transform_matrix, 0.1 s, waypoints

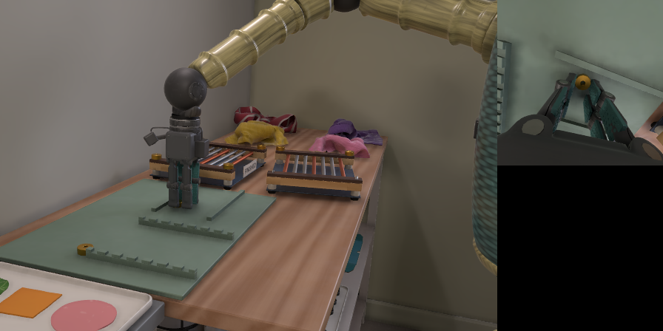R 749 21 31, 0 0 -100, 25 -97 0, 25. Base. Camera 147 862 366, 46 -86 -24, -88 -48 5
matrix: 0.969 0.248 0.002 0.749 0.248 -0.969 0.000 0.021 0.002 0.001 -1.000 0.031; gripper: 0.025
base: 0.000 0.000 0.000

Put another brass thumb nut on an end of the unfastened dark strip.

matrix: 0.969 0.248 0.003 0.749 0.248 -0.969 -0.001 0.021 0.002 0.001 -1.000 0.048; gripper: 0.015
